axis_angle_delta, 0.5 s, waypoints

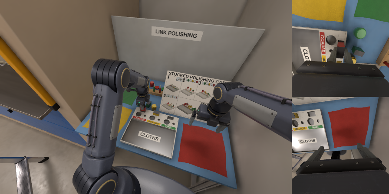R 400 -141 223, 0 0 -100, 0 -100 0, 110. L 528 212 78, 0 0 -100, 100 1 0, 21. Base. Camera 49 26 718, 65 22 -73, 32 -95 0

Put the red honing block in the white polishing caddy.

right position: 0.0 0.0 0.0
left position: 0.0 0.1 -0.7; rotation: 0.08 -0.21 -0.97 0.3; gripper: 0.0
